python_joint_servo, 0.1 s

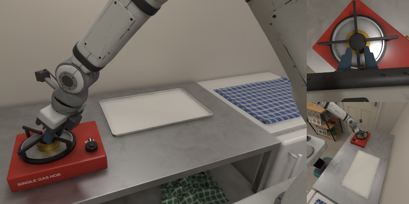R joints -46 32 106 -5 12 8, 501 452 101, 36 35 -87, 68 -73 -1, 25. Torso joints 511. Camera -44 416 464, 80 -38 -47, -41 -91 3
arm.servo_j([-0.805, 0.552, 1.849, -0.093, 0.217, 0.143])
arm.gripper.move(0.025)
torso.move(0.511)

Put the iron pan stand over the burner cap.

arm.servo_j([-0.805, 0.508, 1.850, -0.079, 0.259, 0.129])
